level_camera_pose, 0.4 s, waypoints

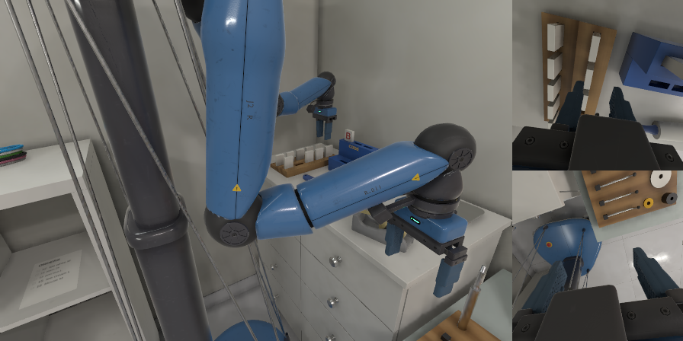R 258 379 365, 0 100 0, 34 0 -94, 94. L 264 373 1117, 0 100 0, 48 0 -88, 38. Base. Camera 512, -3 42 91, 100 7 0
R564595341500600500534500406094 L566593529500600500548500412038 B500500500

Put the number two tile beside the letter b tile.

L562604532500600500545500411038
